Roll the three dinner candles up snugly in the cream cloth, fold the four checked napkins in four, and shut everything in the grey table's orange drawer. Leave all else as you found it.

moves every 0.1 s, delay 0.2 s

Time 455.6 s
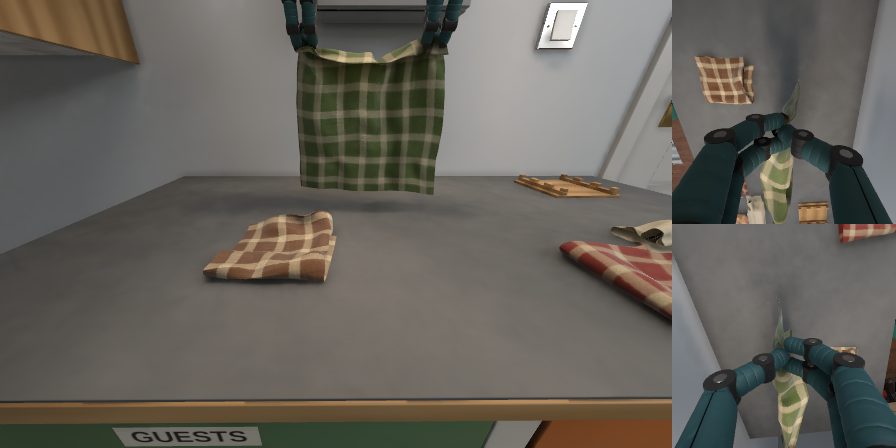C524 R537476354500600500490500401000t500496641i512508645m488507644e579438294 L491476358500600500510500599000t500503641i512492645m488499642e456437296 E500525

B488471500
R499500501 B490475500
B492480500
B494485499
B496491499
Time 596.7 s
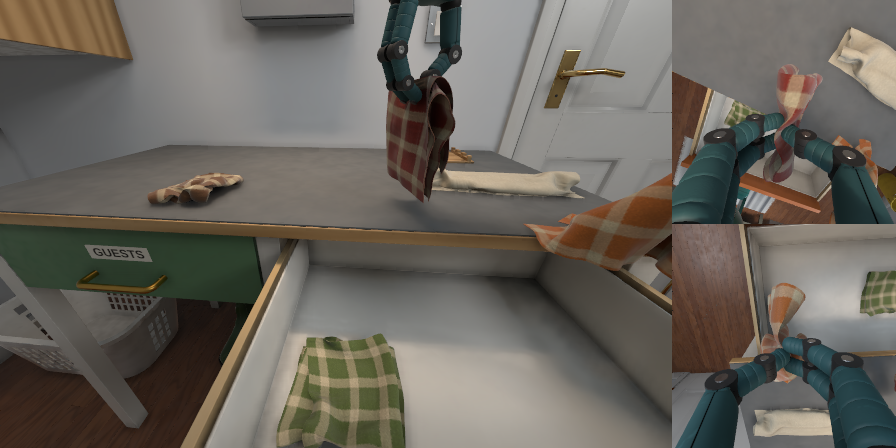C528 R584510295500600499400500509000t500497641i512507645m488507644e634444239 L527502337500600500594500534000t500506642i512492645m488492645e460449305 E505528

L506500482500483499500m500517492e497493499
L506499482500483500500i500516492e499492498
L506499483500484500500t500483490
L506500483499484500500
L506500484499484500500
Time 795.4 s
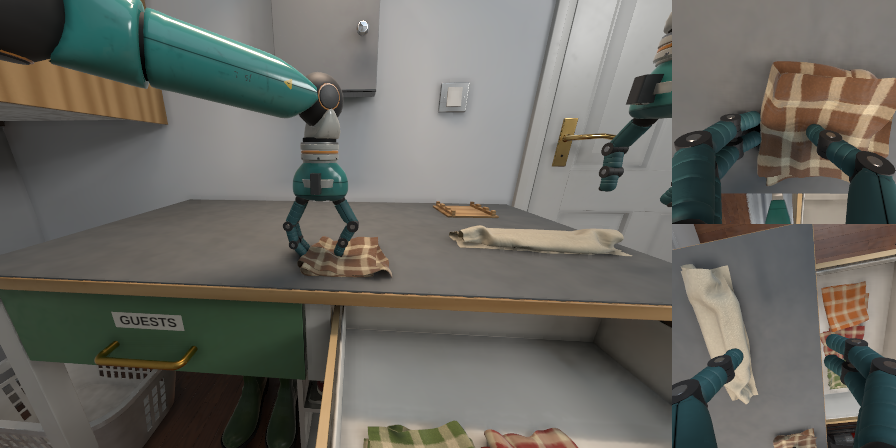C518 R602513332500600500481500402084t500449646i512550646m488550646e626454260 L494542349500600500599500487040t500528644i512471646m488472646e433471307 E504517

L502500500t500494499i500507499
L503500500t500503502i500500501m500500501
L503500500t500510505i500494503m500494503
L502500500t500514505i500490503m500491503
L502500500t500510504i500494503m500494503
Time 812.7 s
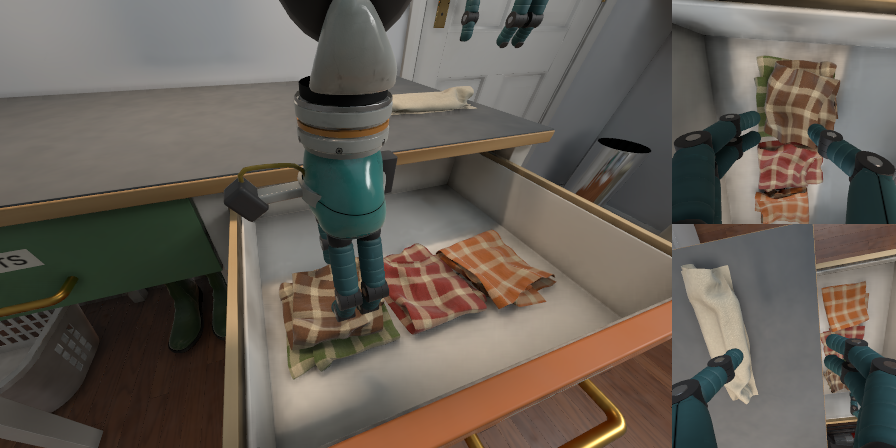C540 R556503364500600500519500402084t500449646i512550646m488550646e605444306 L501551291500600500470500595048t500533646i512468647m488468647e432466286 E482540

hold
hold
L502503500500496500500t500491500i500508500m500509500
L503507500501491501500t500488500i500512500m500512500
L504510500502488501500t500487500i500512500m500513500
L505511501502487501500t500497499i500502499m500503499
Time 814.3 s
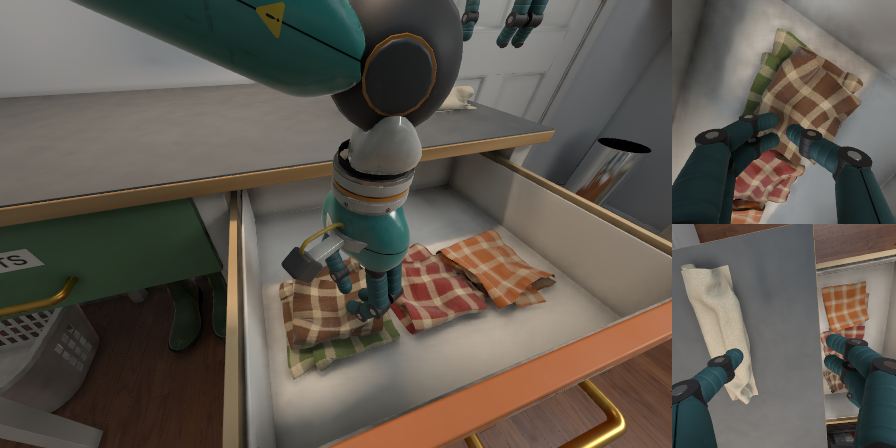C540 R556503364500600500519500402084t500449646i512550646m488550646e605444306 L505564293495600505432493573007t500512643i512486645m488488645e439475286 E482540

L500513500
L500511500
L500510500
L500509500
L500507500
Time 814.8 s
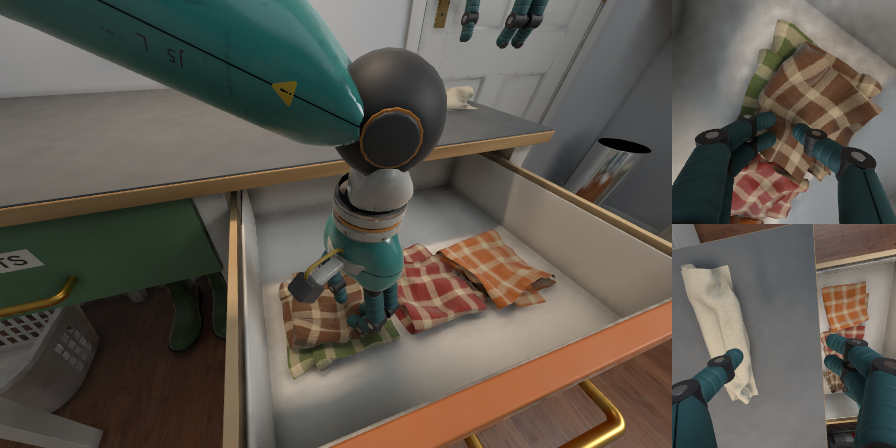C540 R555502362500600500520500402084t500449646i512550646m488550646e605443304 L505570291495600505432493573016t500517645i512484647m488484647e440478282 E482540

L500505500t500503500i500497500m500497500
L499503501499500499500
L498501502t500503500i500496500m500496500
L498500503499499499500t500503500i500496500m500494500
L498500503t500504500i500496500m500494500
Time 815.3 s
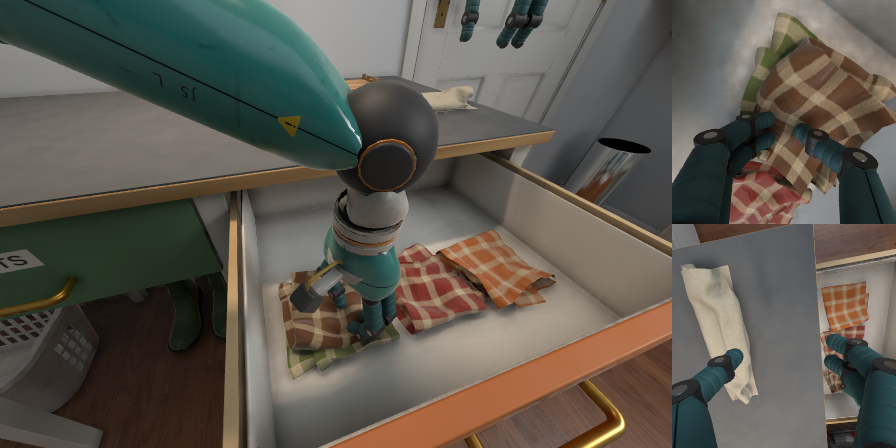C540 R555502362500600500520500402084t500449646i512550646m488550646e605443304 L504573291496600504432494573020t500519645i512482647m488483646e441480282 E482540

L497500503499500499500t500505500i500495500m500492500
L497500502m500493500
L497500502t500505500i500495500m500493500
L498500502t500504500i500496500m500497500
L498500503t500505500i500495500m500497500
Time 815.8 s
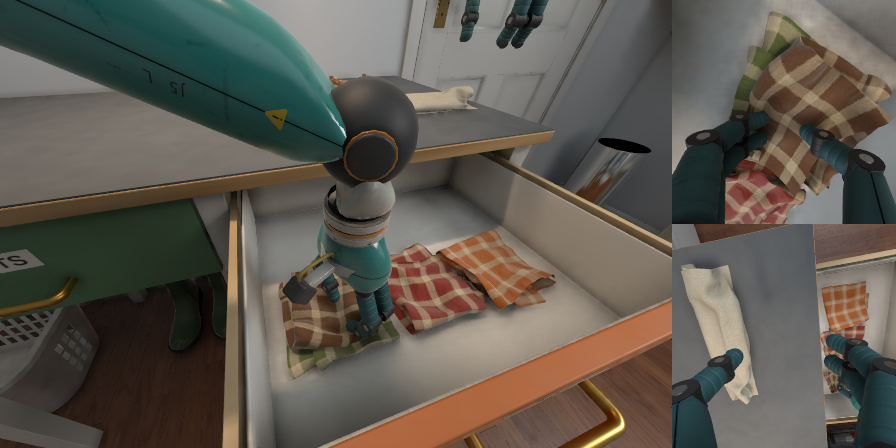C540 R555502362500600500520500402084t500449646i512550646m488550646e605443304 L503573292497600503432496573033t500525645i512476647m488474646e439480281 E482540

L498500503499500499500t500504500i500496500
L498500502t500505500i500494500m500496500
L498501502i500496500
L498501502t500506500i500494500m500495500
L497500503t500504500i500496500
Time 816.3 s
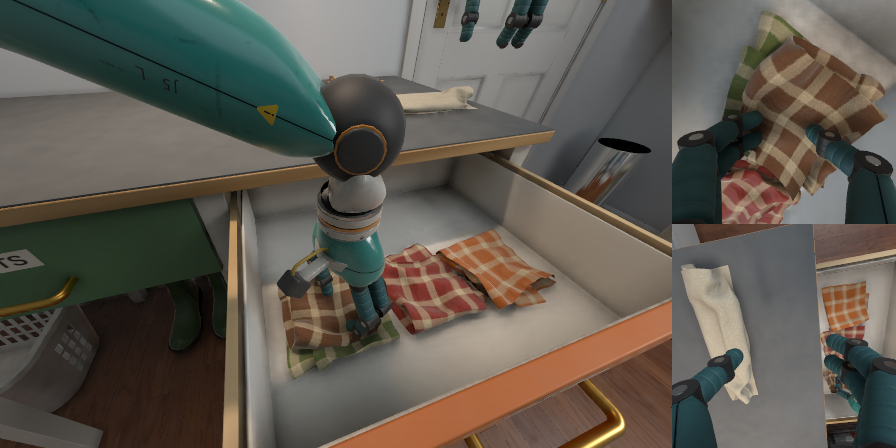C540 R555502362500600500520500402084t500449646i512550646m488550646e605443304 L502573294498600502432498573045t500532646i512470647m488469646e437480281 E482540

L497500503t500506500i500494500m500493500
L498500503t500504500i500496500
L498500503499500500500t500508500i500494500m500493500
L497500503
L497500502t500511500i500493500m500491500
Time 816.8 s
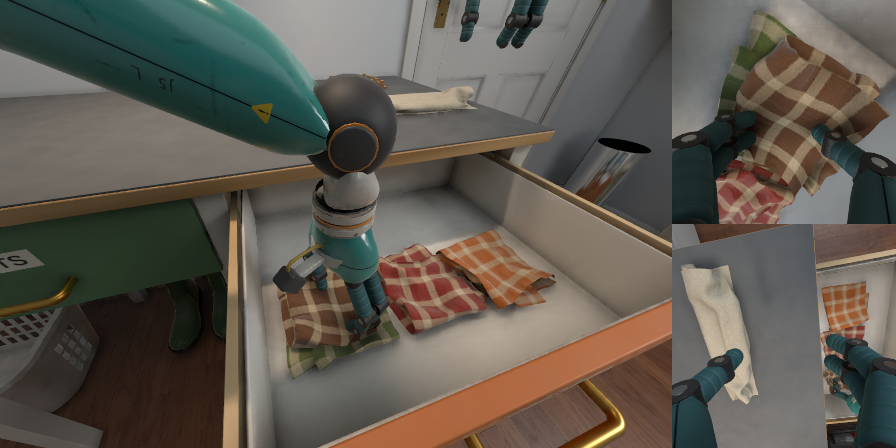C540 R555502362500600500520500402084t500449646i512550646m488550646e605443304 L501573295498600502432498573057t500537645i512463647m488463646e436480281 E482540

L498500502500500499500t500508500i500495500m500495500
L498500502i500493500m500495500
L498500502t500503500i500494500m500496500
L498500502t500503500i500494500m500495500
L498499502t500503500i500495500
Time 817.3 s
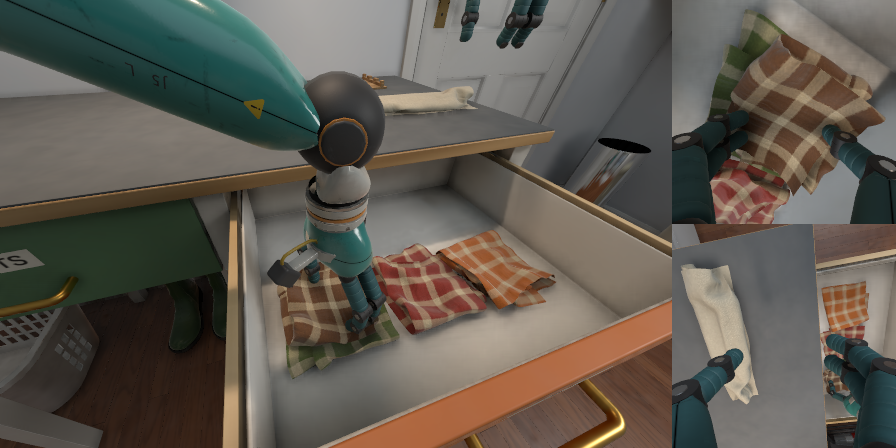C540 R555502362500600500520500402084t500449646i512550646m488550646e605443304 L499573296499600501432499573076t500548645i512456647m488454646e435480281 E482540

L499494501t500503500i500495499m500498500
L499488501
L500483501t500501500i500499500
L500481500i500501500
L500482501500502500500
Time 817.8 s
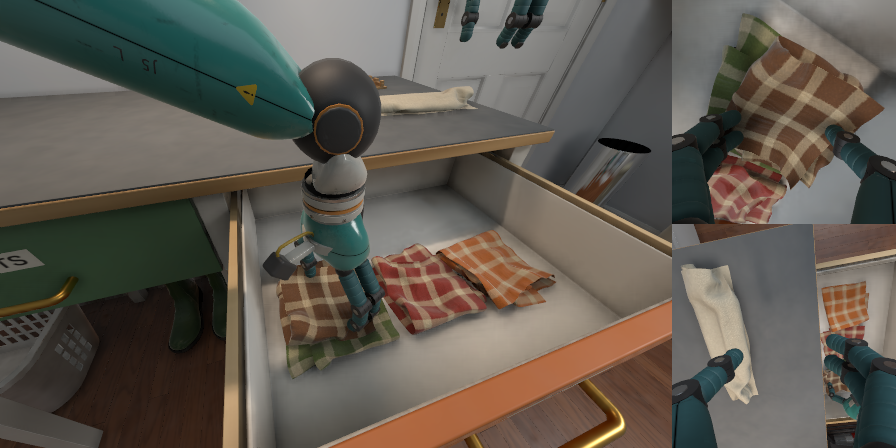C540 R555502362500600500520500402084t500449646i512550646m488550646e605443304 L499571297499600501432499573085t500551646i512449647m488450646e434478281 E482540

L500482502500505500500
L500481504499509500500e499484503
L499481506499512500500
L499481507500515500500
L499482508500516500500
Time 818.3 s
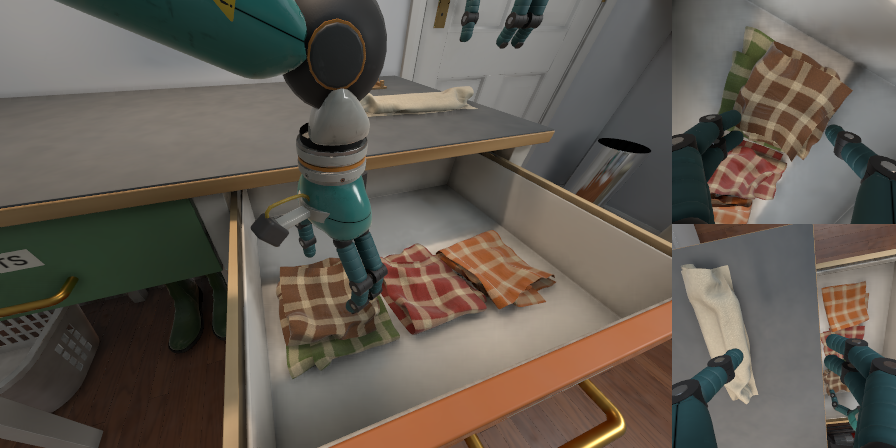C540 R555502362500600500520500402084t500449646i512550646m488550646e605443304 L499560298499600501437499578085t500552646i512449646m488450646e432471283 E482540

L499483508499515500500
L499485507499514500500
L499488506500512500500
L499491505500509500500
L500495502
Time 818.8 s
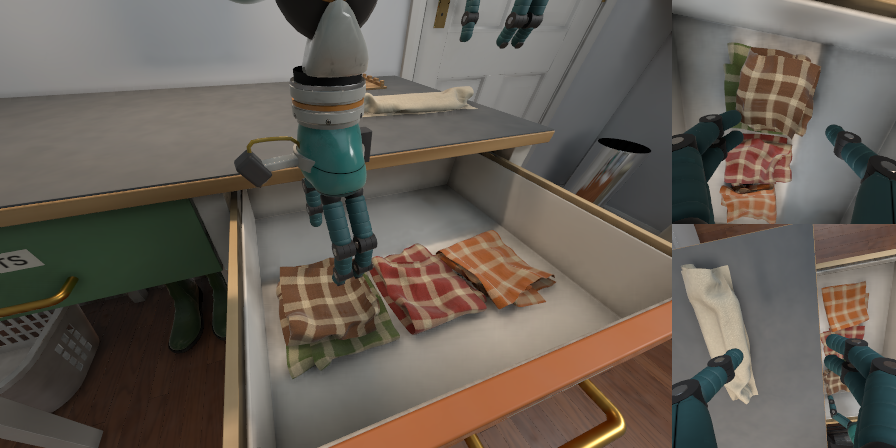C540 R555502362500600500520500402084t500449646i512550646m488550646e605443304 L498551302500600500461500592085t500552646i512449646m488450646e431465283 E482540

L500498501500501500500
hold
hold
L500491500
L500482500
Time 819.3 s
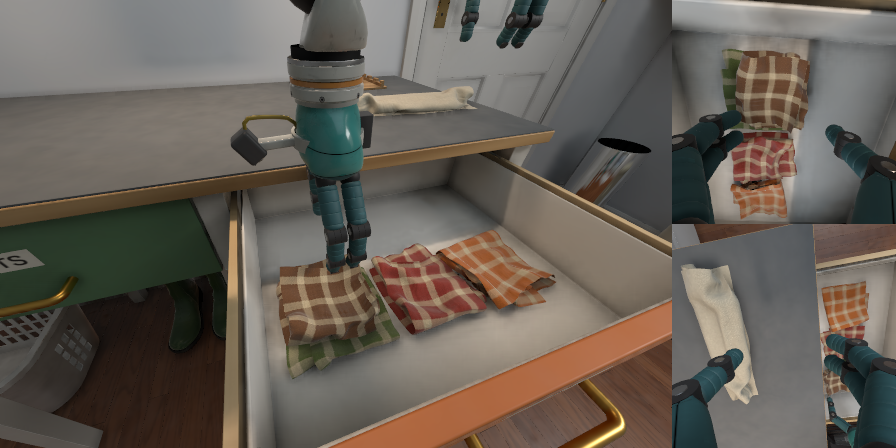C540 R555502362500600500520500402084t500449646i512550646m488550646e605443304 L498548303500600500469500595085t500552646i512449646m488450646e431463284 E482540

L501475501
L501471501
L501469501
L501469501
L502471501
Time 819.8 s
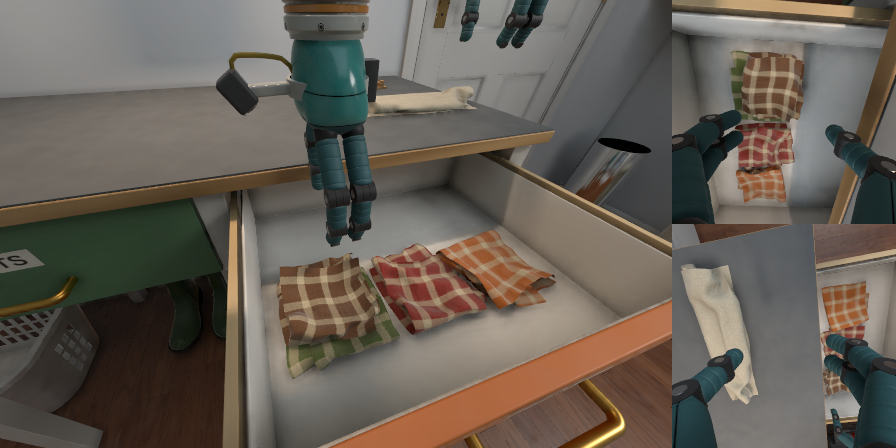C540 R555502362500600500520500402084t500449646i512550646m488550646e605443304 L498536304500600500469500595085t500552646i512449646m488450646e429457284 E482540

L502474502t500499500i500501500m500501500
L502477506t500496500i500504500m500504500
L502479511t500499500i500501500m500501500
L501481517
L501482522
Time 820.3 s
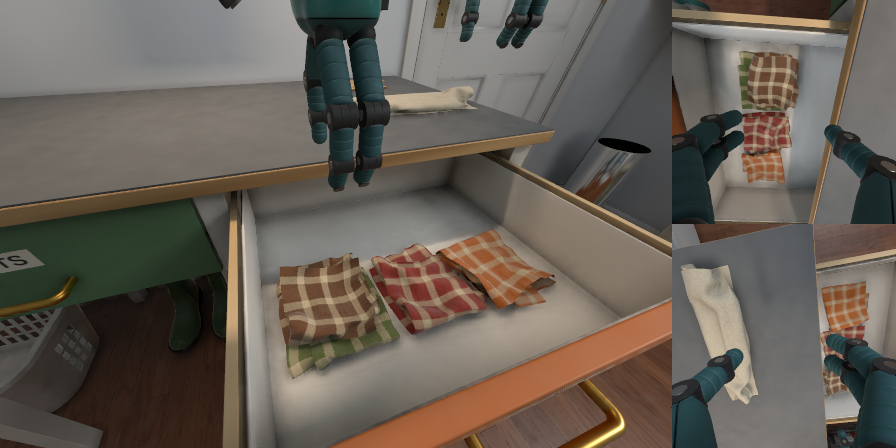C540 R555502362500600500520500402084t500449646i512550646m488550646e605443304 L499522306500600500469500595081t500550646i512451646m488452646e429449283 E482540

L502483527500501500500
L502484529
L501486528
L501487526
L501490521
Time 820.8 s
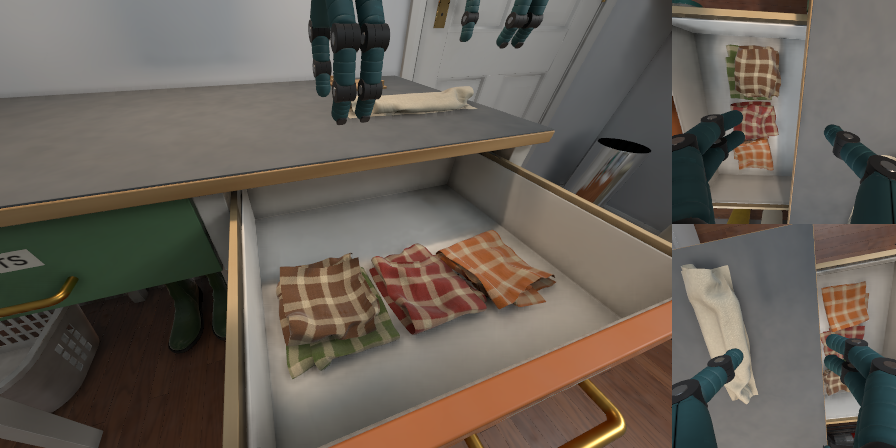C540 R555502362500600500520500402084t500449646i512550646m488550646e605443304 L500512319500600500470500595082t500550646i512451646m488451646e434446284 E482540

L501492516500501500500
L500496509
hold
hold
hold
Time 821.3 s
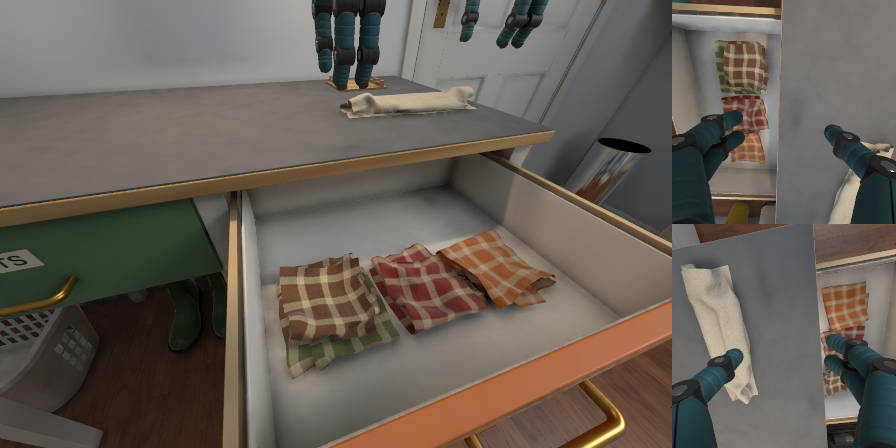C540 R555502362500600500520500402084t500449646i512550646m488550646e605443304 L500508328500600499471501596082t500550646i512451646m488451646e440445284 E482540

hold
R499500500 B500499500
R498500500 L498500499 B500498500
R498500499 L497500499 B500497500
R497500499 L497500499 B500497500
R496500499 L496500499 B500496500
R495500499 L495500499 B500495500
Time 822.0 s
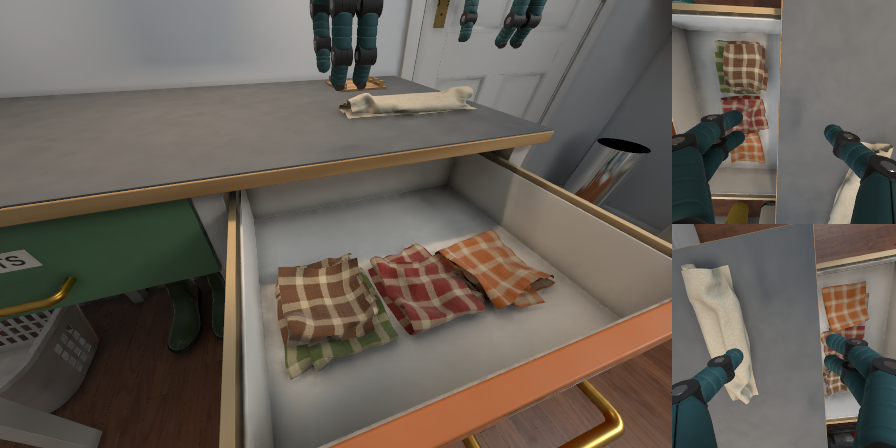C540 R554501365500600500520500402084t500449646i512550646m488550646e605442308 L499507332500600500471500596082t500550646i512451646m488451646e439443288 E482540

R495500498 L494500499 B500494500
R494500498 L494500498 B499493500
R492500498 L493500497 B499493500
R492500498 L493500497 B500492500
R491500498 L491500498 B500491500
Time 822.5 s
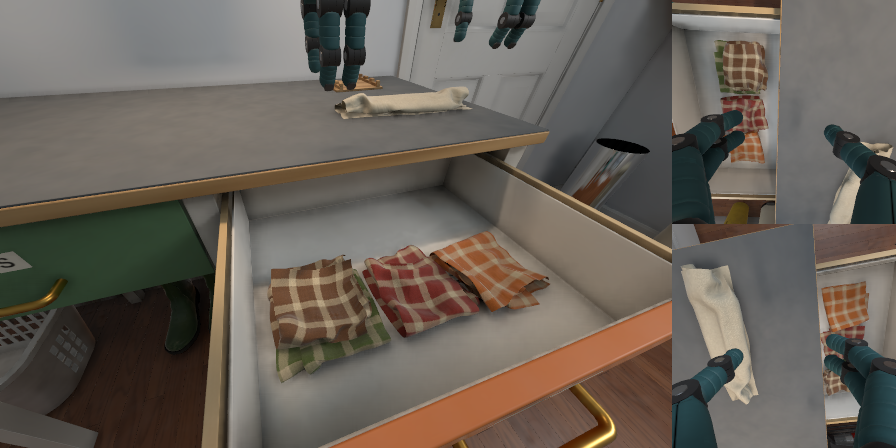C540 R552505363500600500521500402084t500449646i512550646m488550646e604446308 L497511328500600500470500595082t500550646i512451646m488451646e437447284 E482540

R491501498 L491501498 B500491500
R491500497 L490500497 B500490500
R489499497 L489499497 B500489500
R488500497 L488500497 B499488500
R488501497 L489500497 B499488500
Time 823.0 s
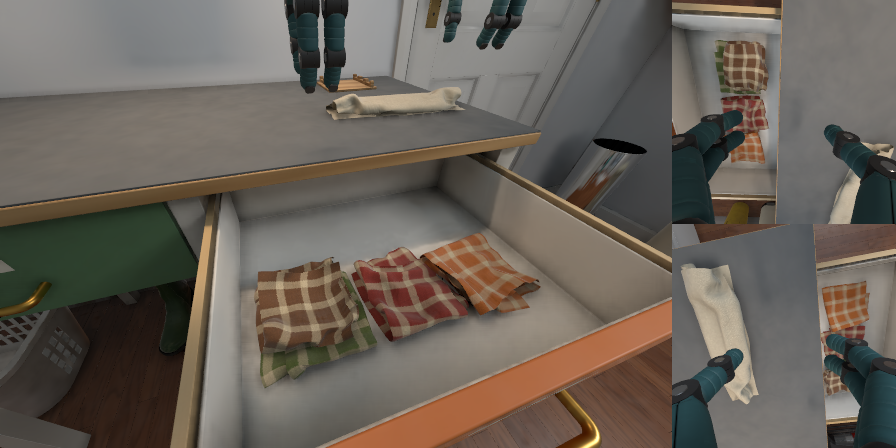C540 R547502361500600500520500402084t500449646i512550646m488550646e602444308 L492508327500600500471501596082t500550646i512451646m488451646e431444284 E482540

R488500496 L488500496 B499487500
R487500496 L487500496 B500487500
R487500496 L486500497e488495496 B500486500
R486500496 L486500497 B500485500
R486500496 L486500496 B499485500
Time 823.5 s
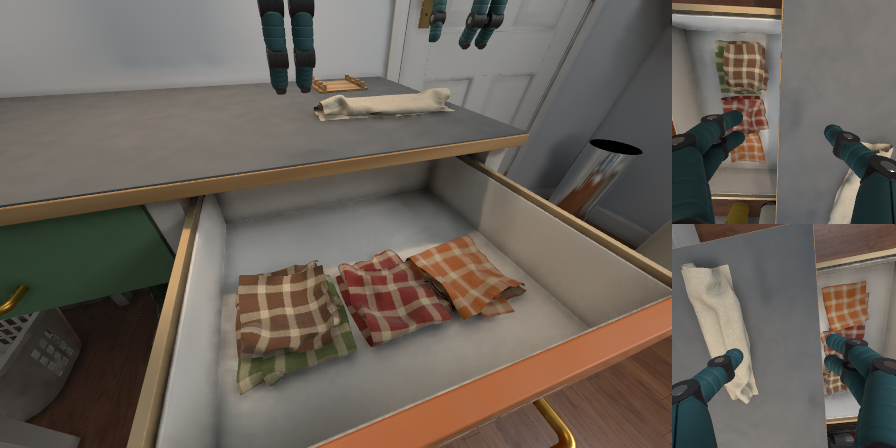C539 R541503360500600500519500402084t500449646i512550646m488550646e599445311 L486509327500600500471500596082t500550646i512451646m488451646e424444284 E482540

R485500496e492498504 L486500495 B499485500
R484500495e490497505 L485500495 B499485500
R485500495 L484500496 B500484500
R484500496 L484501496 B500484499
R484500497 L484500495 B499483500
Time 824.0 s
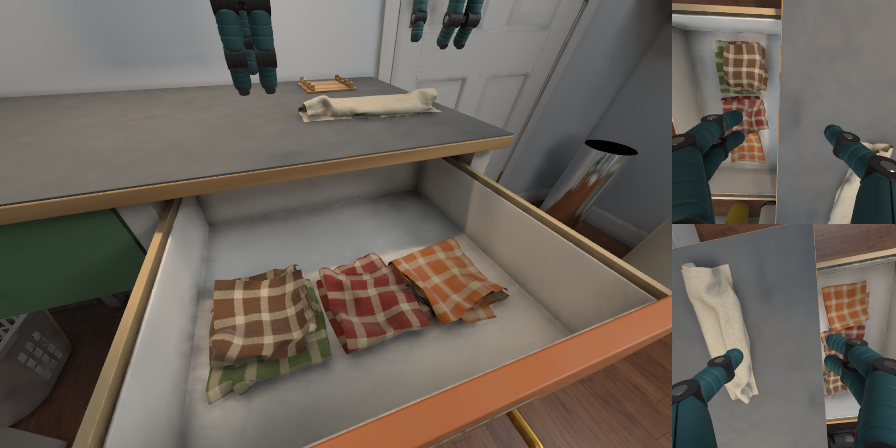C540 R534503356500600500520500402084t500449646i512550646m488550646e596445313 L479509323500600500471500596082t500550646i512451646m488451646e418443280 E482540

R484500496 L484500495 B499483500
R484500494 L484499495 B499483500
R484500495 L484500495 B500483500
R483500496 L483500496 B500483500
R483500496 L483500496 B499483500
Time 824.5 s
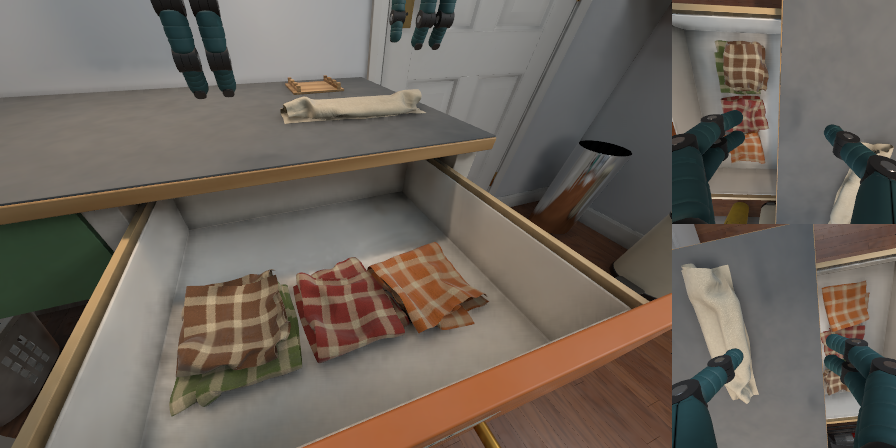C540 R524503352500600500520500402084t500449646i512550646m488550646e589445314 L469509318500600500470500595082t500550646i512451646m488451646e409443274 E482540

R483500495 L483500495 B499483500
R483499495 L483500494 B499482500
R483500496 L483500495 B500482500
R483501496 L484500496 B500483500
R483500495 L483500496 B499483500
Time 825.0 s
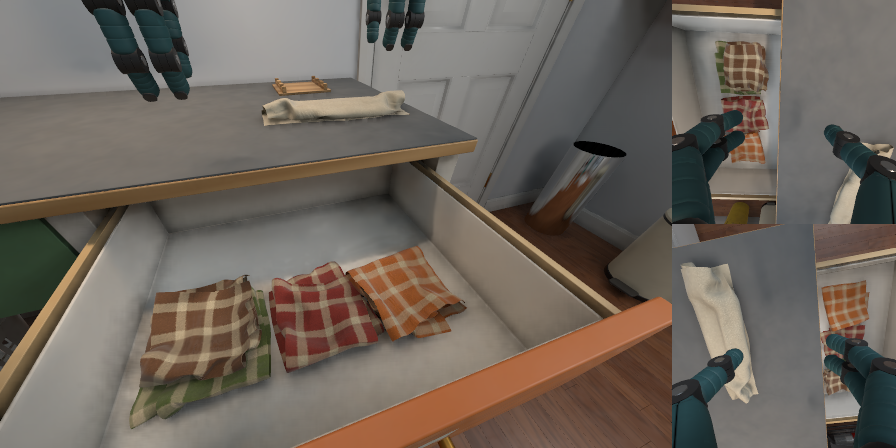C540 R514502352500600500519500402084t500449646i512550646m488550646e582445318 L459508318500600500471500596082t500550646i512451646m488451646e401442272 E482540

R483500494 L483500495 B499483500
R485500495 L484500494 B499483500
R484500496 L484500496 B500484499
R484500496 L484501496 B500484499
R484500496 L485500496 B500484500
